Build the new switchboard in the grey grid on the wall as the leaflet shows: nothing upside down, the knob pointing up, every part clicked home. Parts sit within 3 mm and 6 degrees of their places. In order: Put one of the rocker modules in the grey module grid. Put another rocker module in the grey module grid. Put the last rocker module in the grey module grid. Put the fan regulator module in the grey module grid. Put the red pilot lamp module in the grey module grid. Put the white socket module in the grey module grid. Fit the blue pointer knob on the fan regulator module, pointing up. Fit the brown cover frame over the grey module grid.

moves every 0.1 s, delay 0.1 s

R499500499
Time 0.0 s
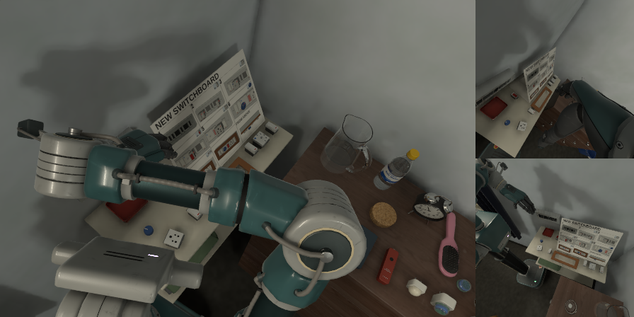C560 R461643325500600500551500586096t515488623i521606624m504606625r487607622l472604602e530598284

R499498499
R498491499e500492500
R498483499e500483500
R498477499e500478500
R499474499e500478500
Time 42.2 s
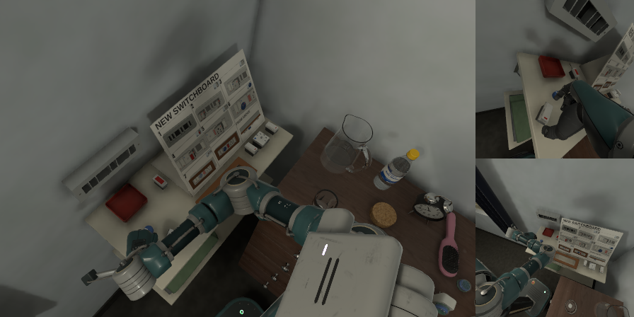C560 R450739310500600500485500599042t515508625i515585626m506544574r490541566l478539559e518690338

hold
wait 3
R501499500
hold
hold
hold
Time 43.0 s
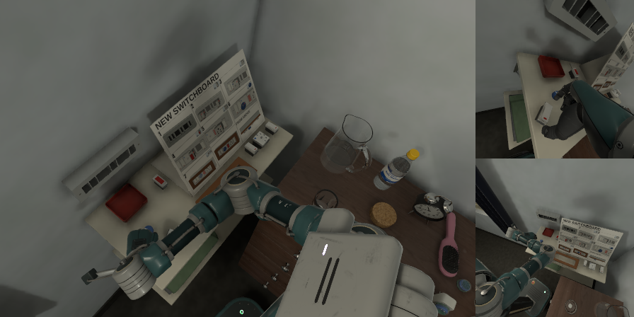C560 R450739310500600500485500599042t515508625i515585626m506544574r490541566l478539559e518690338

R498502499500501500500t500503500i500497500
R495504499t500504500
R496506498
R499508498t500503500i500496500
R500508499t499500500i500499500
R500506499t500504500i500495500
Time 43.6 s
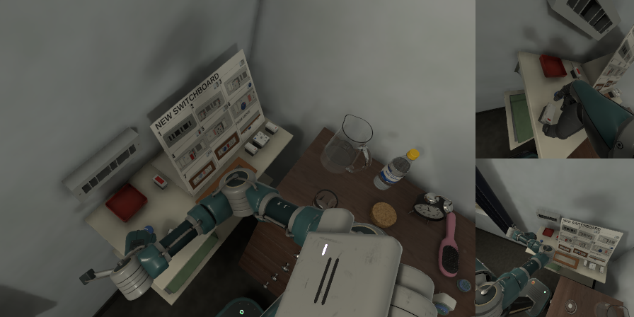C560 R449742310500600500486500599036t515512625i515582626m506544574r490541566l478539559e518691337

R500504499t500500499i500501500
hold
R500501499t500498500
hold
hold
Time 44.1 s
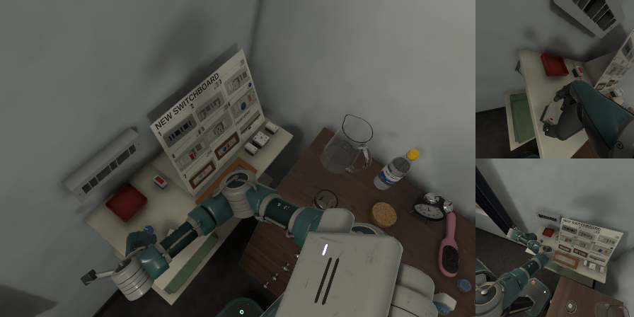C560 R449744310500600500486500599035t515512624i515581626m506544574r490541566l478539559e518692336

hold
R500499498501501500500t500506500i500495500
R500499497t500512500i500489500
Rt500512500i500488500
Rt500511500i500487500
Rt501503499i501494499
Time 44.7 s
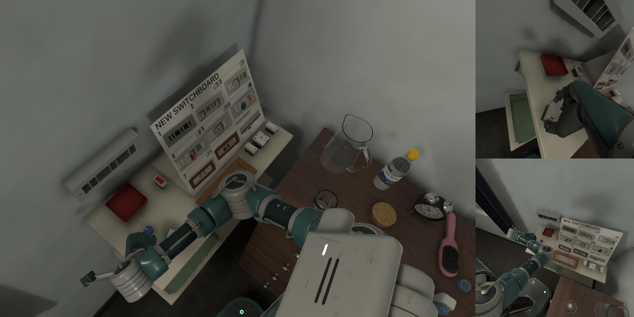C560 R449744310500600501487499599026t515519625i515575626m506544574r490541566l478539559e518692336

Rt501511497i502486496m500500498r500500498l501500498
Rt502520495i503479494m500500497r500500497
Rt501523495i502479494m500500497l501501497
Rt501524494i502479494m500500497r500500497
Rm500500497r500500497l501500498
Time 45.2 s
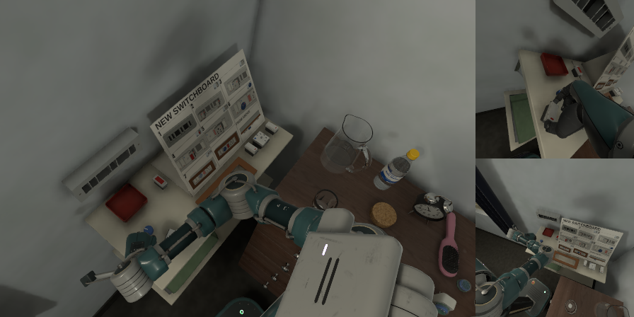C560 R449744310500600501487499599025t515518624i515572625m507544571r490541563l479540557e518692336

Rm500500497l500500498
Rt502522495i504478494m500500497r500500497l500500498
hold
R500498499m500500497r500500497l500501498
R500496499501499501500
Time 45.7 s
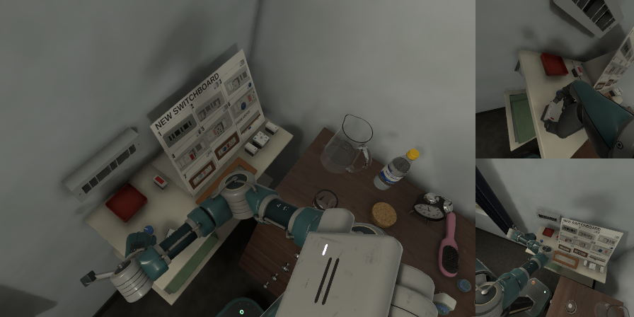C560 R449744310500600501487499599024t515519624i516573625m507544566r491540559l479540554e518692336

R501491498504497504500
R501488498507494508500m500501498r499501498l500501498
R501484498509492511500e503491511
R501481499510491512500e503488513
R500479501511491512500r500502499
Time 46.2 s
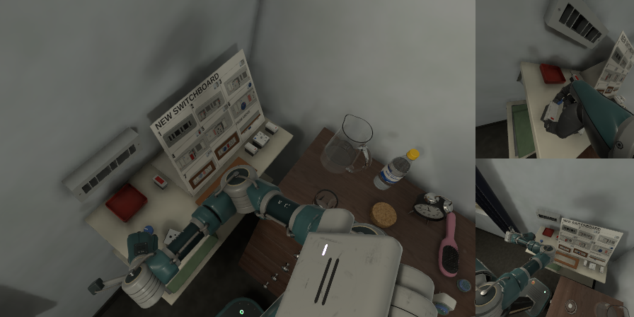C560 R448738310486599510478487597025t515519624i516573625m507545563r490541556l478542551e519690339

R499480501512490512500
R498481502512490512500
R498481503512490511500
R497481503512490511500e502484511
R496481504513490511500e501483511
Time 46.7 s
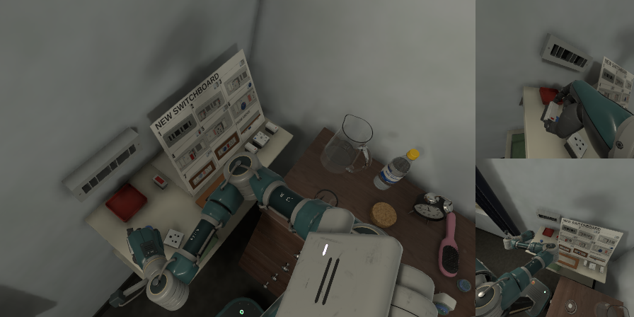C560 R447727312462589526467461586025t515519624i516573625m507545563r490543556l478542551e520684345

R495482505513490510500e501484510
R495483506513490509500e505491508
R495483507514491509500e511500507
R495484507515492509500e515507506
R494485507516493509500e516510504
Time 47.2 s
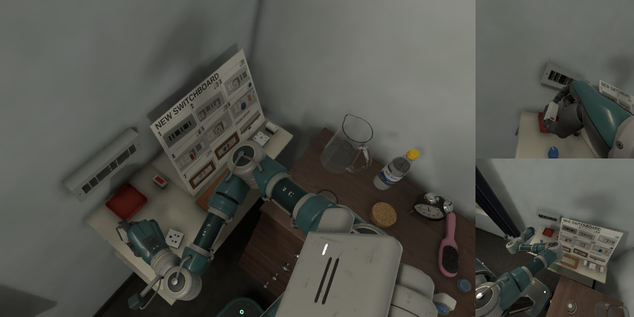C560 R443717316441572537463436567025t515519624i516573625m507545563r490543556l478542551e523678350

R492486508516493509500e512504504
R491487509516494509500e504495505
R490488509517496509500e498492504
R489488509517497509500e502501501
R489489509517498508500e504506499
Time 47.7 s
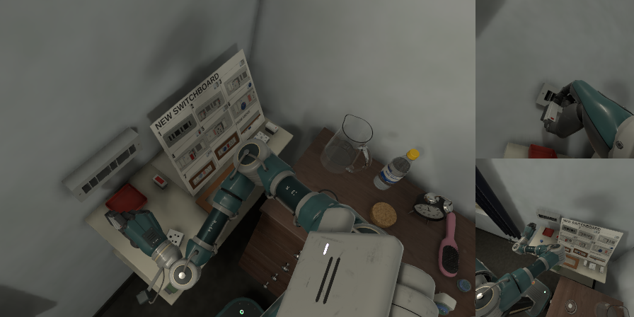C560 R438708322426548548470414540025t515519624i516573625m507545563r490543556l478542551e526678352

R489492511517500509500e504511496
R489493511517501510500e504516493
R489496509516502511500t503523495i502478494e505522489
R489498507515502511500e503524486
R491500505513502510500e501521486
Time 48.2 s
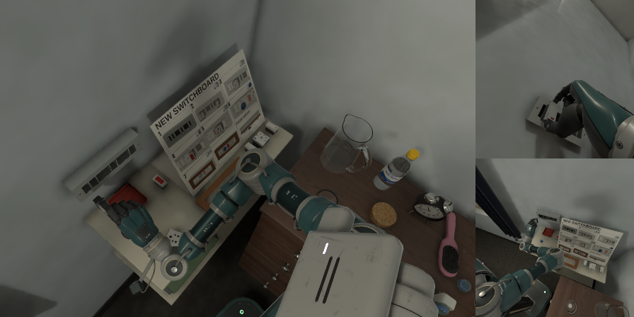C560 R431704329421517559488402513025t515519624i515573625m507545563r490543556l478542551e529686349

R493501504511502509500e499517487
R496501503507502506500e498510491
R497500501503501503500
R499499500
hold
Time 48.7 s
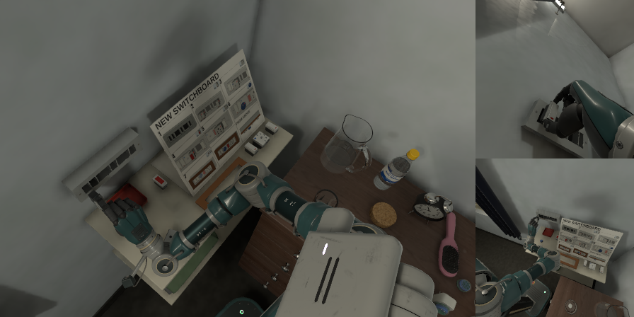C560 R428703331422500562500400500025t516519624i515573625m507545563r490543556l478542551e528693344

hold
hold
hold
R497500503501499499500
R495500506t501522495
R494500507
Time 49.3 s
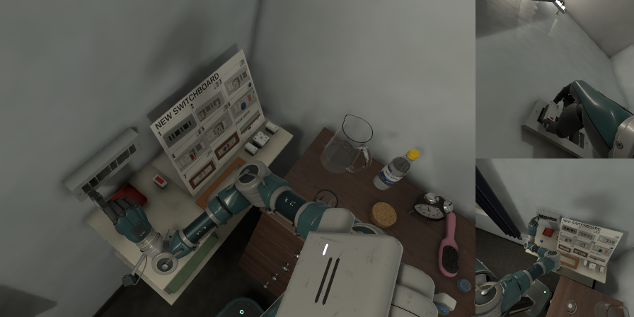C560 R428703332421500562499400499025t516519624i515573625m507545563r490543556l478542551e528693344

R493500505
R492499504
R493499503
R494500503
R496500502
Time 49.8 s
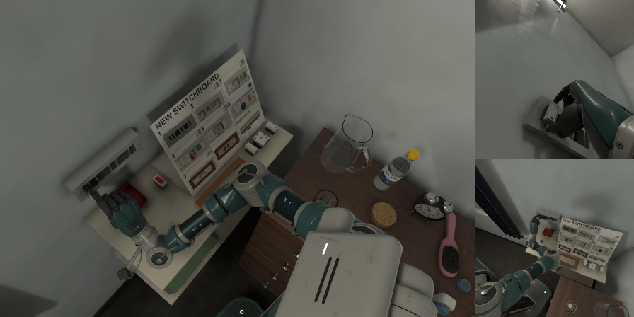C560 R424703335421500562499400499025t516519624i515573625m507545563r490543556l478542551e527692344

R497500501
hold
hold
Rt500522495
R500500499
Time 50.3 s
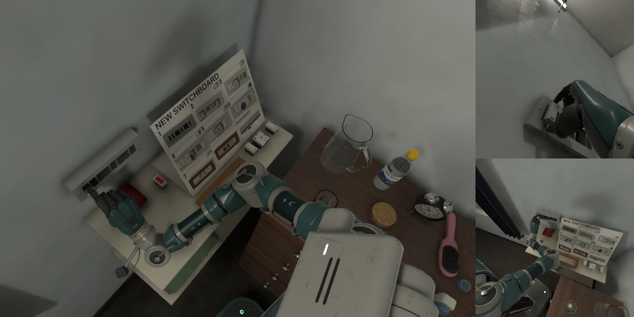C560 R423703336421500562499400499025t515519624i515573625m507545563r490543556l478542551e526692343

R497500502500500499500
R493500505
R491501506501501499500
R490501507
R492501506500500499500
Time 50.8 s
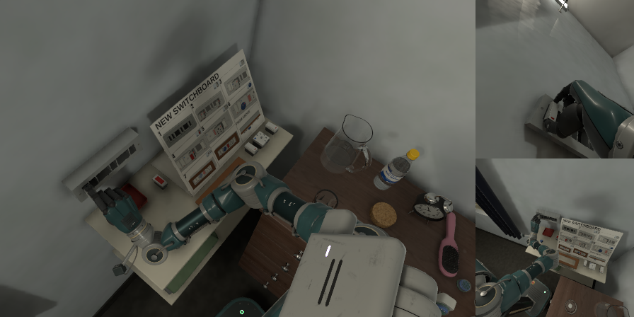C560 R421703338422500562499400498025t515519624i514573625m507545563r490543556l478542551e525691343

R491501507
R491501507
R493501506
R499501501
R505501496
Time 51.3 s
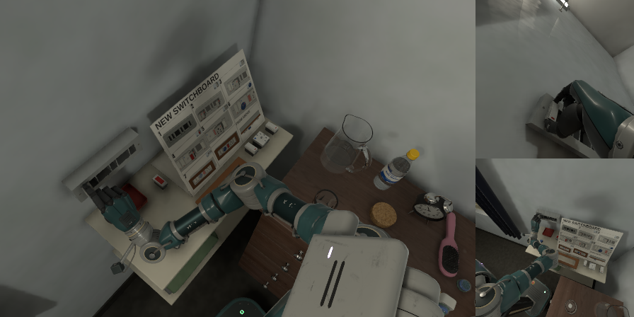C560 R420703339421500562498400498025t514520624i514573625m507545563r490543556l478542551e524691342

R505501496
R504500496e499499501
Re499498501
hold
Rt500516497i502482496
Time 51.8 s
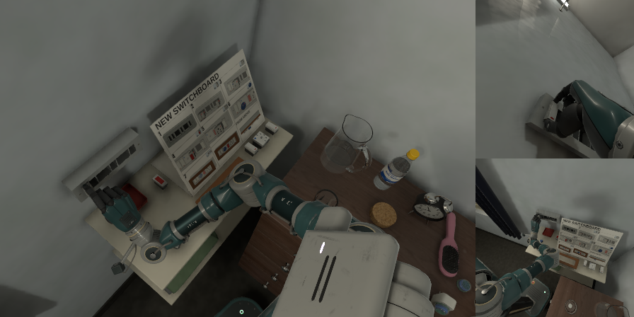C560 R420703339422501562498400498025t515520624i515573625m507545563r490543556l478542551e525691343

R504500495t500505499i501494499
R508500495500500500500t500499500i500501500
R518501499499501500500t500499500i500501500
R529501505498502499500t500498500i500502500
R538501514494505497500t500495500i500505500m500499503r500499502l500499502e530498518
R544502519491508495500t500490500i500510500m500499507r500499504l500499503e535497519
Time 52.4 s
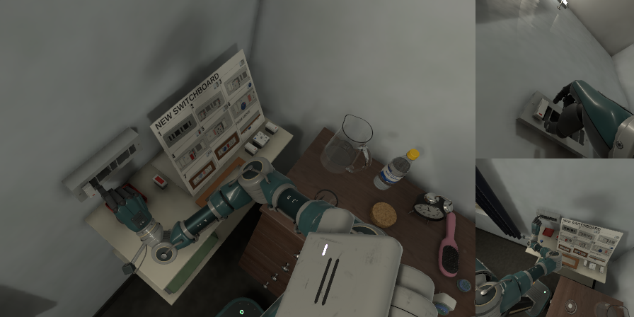C560 R429704340423503564496400501027t515518624i515575625m507545563r490543556l478542551e531691346

R546503522490510494500i500509500m500498507r500497505l501497504e538497517
R546504523489511494500m500500506r500499506l501499505e539496514
R545505524489511493500m500500505e539494513
R545505525490510492500r500500504l500500503e540492512
R544504527490510492500e540490511
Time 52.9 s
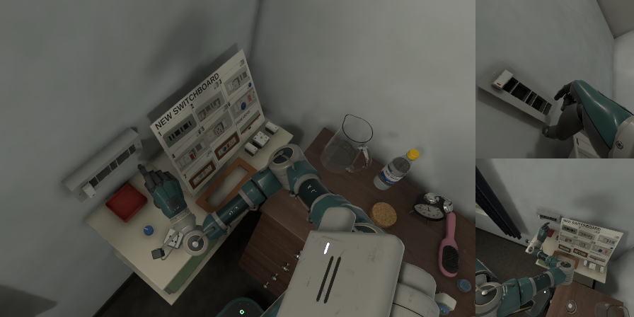C560 R454707354438526574486404522041t515509624i515585625m507543573r490541563l479540557e551689355

R544504528490510491500r500500502l500500502e540487510
R543505528490510490500e540486508
R543505528490509490500r500500501e540483507
R543506529490508489500e541480505
R543506530490507488500e542475504
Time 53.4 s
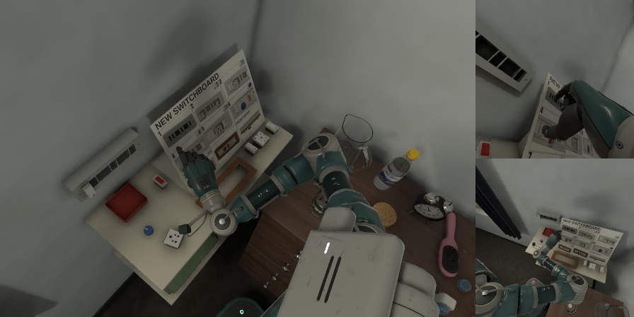C560 R478711371457550575474413543041t515508624i515585625m507543574r490540566l479539559e572682361

R543507530490506488500e542474501
R542507530489504488500e543472498
R542507530489502488500e544469495
R542507530489501488500e543468492
R543508531488499488500
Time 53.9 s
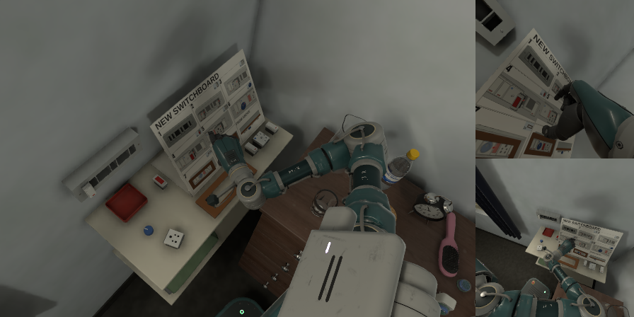C560 R502716389477571566460431561041t515508624i515585625m507543574r490540566l479539559e595668362

R543509532487497489500
R543509532487496490500
R542510532486496491500
R542512532486495492500
R542513532486494493500
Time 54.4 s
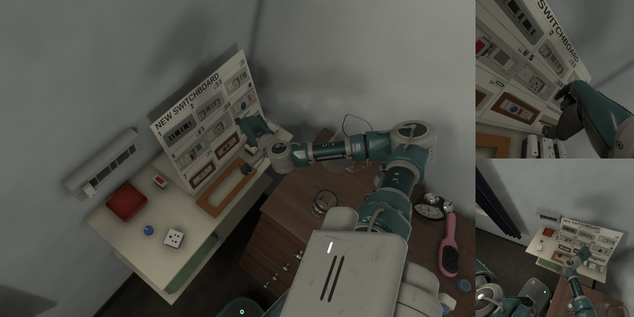C560 R525723406490588546445457571041t515508624i515585625m507543574r490540566l479539559e615654354

R540513530486494494500
R537513528486495495500
R530511523488495496500
R521510516491496498500
R517510512492497498500
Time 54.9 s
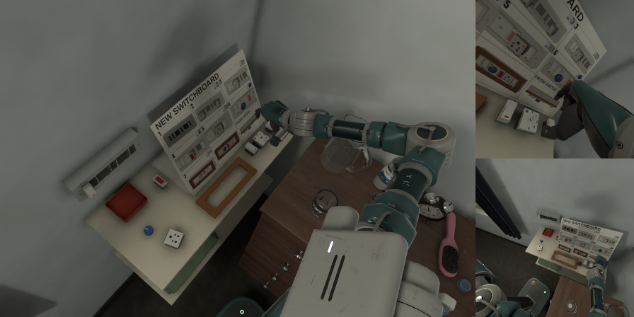C560 R544730422495597523434480573041t515508624i515585625m507543574r490540566l479539559e622649349

R516510511492497497500
R515510511491497498500
R513512509490497498500
R509511507490497498500
R505509503492497499500
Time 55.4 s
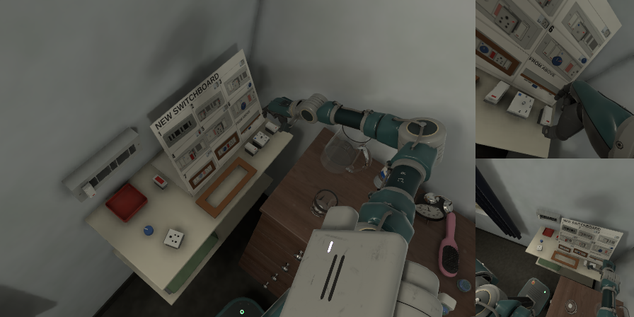C560 R552736428499600506430495571041t515508624i515585625m507543574r490540566l479539559e618649353

R501506499495498499500
R500503498
R499501497
R500500497500500500500
hold
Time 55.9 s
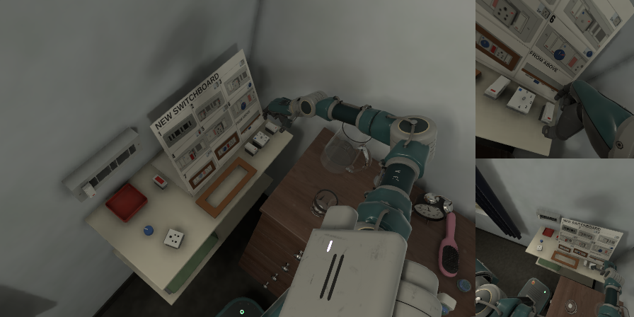C560 R553739429500600500428500570041t515508624i515585625m507543574r490540566l479539559e614651355

hold
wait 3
R498498497
hold
R499498497
hold
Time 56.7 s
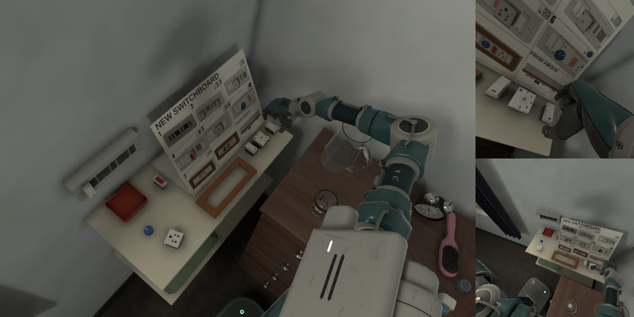C560 R552739429500600500428500570041t515508624i515585625m507543574r490540566l479539559e614651355

hold
R499502499500494500500t500503500i500498500
R498506501500489500500i500497500
R497509500500492500500t501510500i501490500m500500498r500500498l500500499
R498508498t500501500i500499500m499500500r499500500l500499500
R499504498t500509499i501491499m500500499r500500499l500500499e496501502
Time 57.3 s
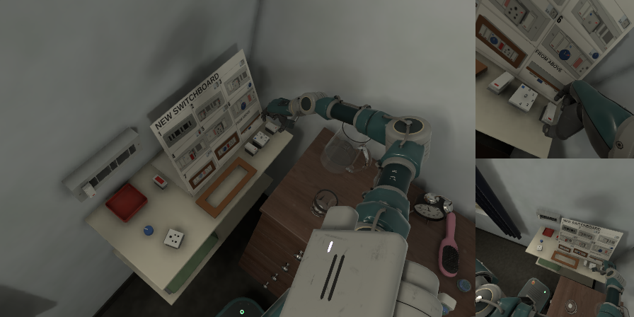C560 R552742430500600500422500562036t515512624i515581626m507543574r490540566l479539559e612653356

R500502497t500497500i500503500m500500501r500500501l501500501e496500503
Rt500497500
R499499498
hold
hold
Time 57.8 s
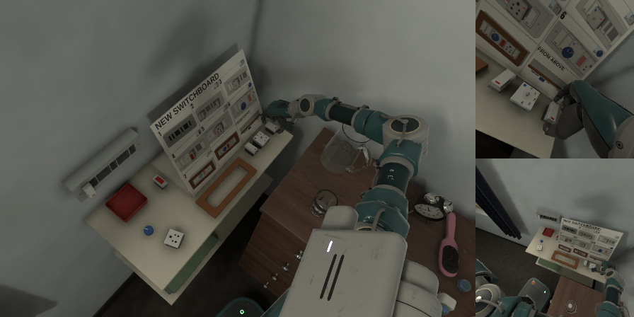C560 R552743430500600500422500562035t515513624i515581626m506543574r490540566l479539560e611653357

Rt500504500i500497500
Rt500509500i500492500
Rt500513500i500488500
R499499498t500511500i500488500
Rt500501499i500496499
Rt501509498i502489497m500500498r500500498l500500498
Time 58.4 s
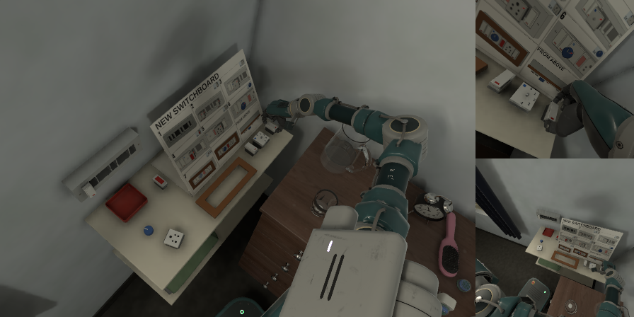C560 R552743430500600500422500562025t515519625i515575626m506543574r490540566l479539560e611653357

Rt501518496i502481495m500500497r500500497
Rt502522495i503480495m500500497l500500497
Rt502523495i502480495m500500497r500500497
Ri503479495m500500497r500500497l501501497
Rm500500497
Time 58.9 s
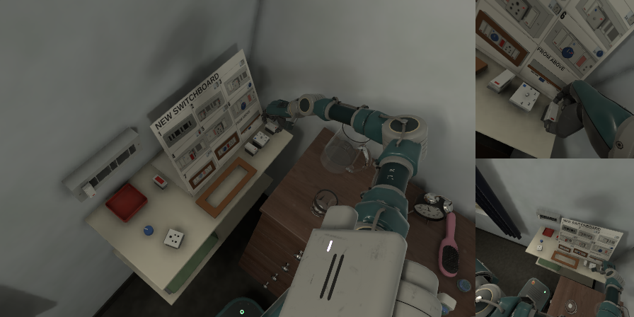C560 R552744430500600500422500562024t515519624i516573625m506543570r490540563l479539557e611653357

Rm500500497r500500497l501501498
Rm500500497l500500498
R499497498m500500497r500501497l500500498
R500494497
R500489494502500500500m500501498r500501498l500501498
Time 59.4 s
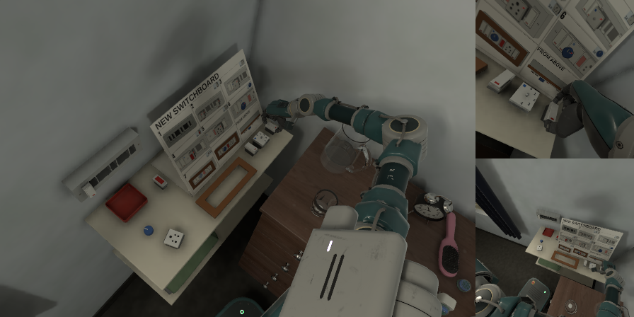C560 R552743430500600500422500562024t515519624i516573625m506543566r490540559l479540553e611653357

R499481489506502501500
R496474484509504502500
R491475481510504503500m500501499r499501499l500501499
R486479480509503503500
R484482480508503503500
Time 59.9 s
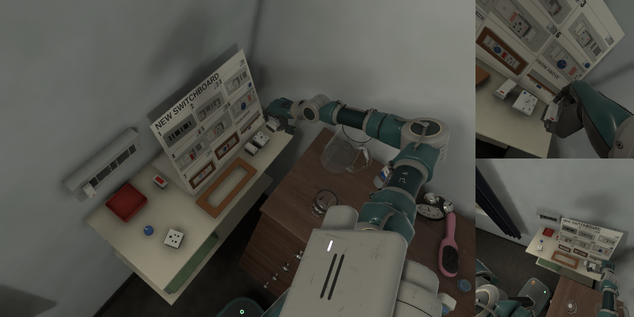C560 R551734425497599511424491565025t515519624i516573625m506545563r490541557l478541551e620648351

R483483480508503502500
R481485479508504503500
R479486478508504503500
R479486478509504503500
R473485474511505504500
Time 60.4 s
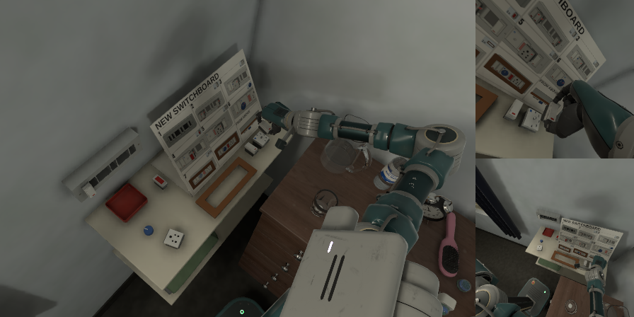C560 R541725415493596525429477567025t515519624i516573625m506545563r490542556l478542551e625647346

R465484468512506506500
R459483464513506508500
R458484464514506509500
R457487464514505509500e472514522
R458488464513505510500e464516525
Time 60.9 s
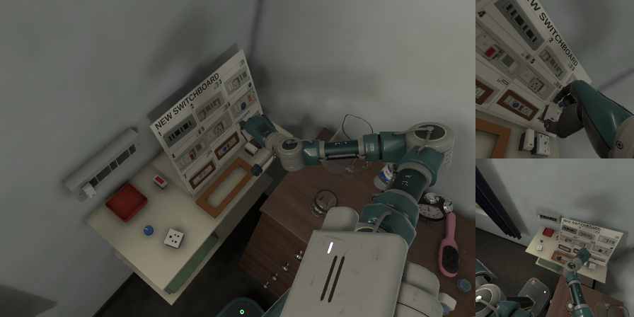C560 R523717399486587547441455567025t515519624i516573625m506545563r490542556l478542551e620650351

R458489465512505511500
R458491465511504512500
R458492465511502512500
R458493465511500512500e450530513
R457494466511499512500e450530509
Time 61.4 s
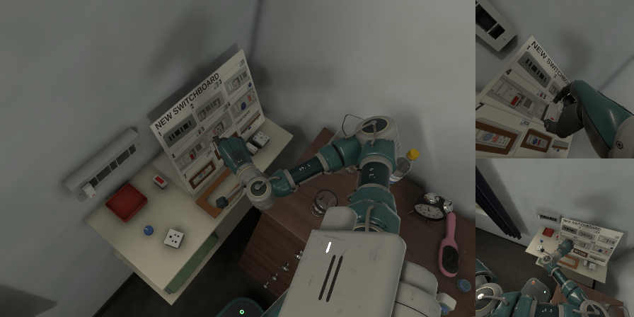C560 R501711381473571565458431558025t515519624i516573625m506545563r490542556l478542551e597663362

R457494467510498513500e451529504
R457495467510496513500t503522495r500501499e453528499
R457495467510494512500e455524496
R457496468510493511500e457522493
R457496469510492511500e464526488
